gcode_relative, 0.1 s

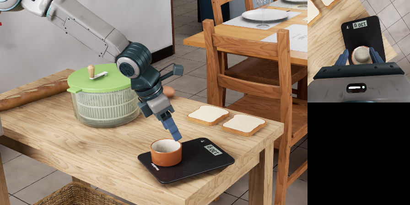R 636 427 98, 21 33 -92, 85 -53 0, 65. Camera 1407 -512 689, -61 69 -39, 76 64 -6

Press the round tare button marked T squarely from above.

G91 G1 X4.2 Y21.1 Z-0.2 A-0.5 B0.4 C-1.0 S27.9
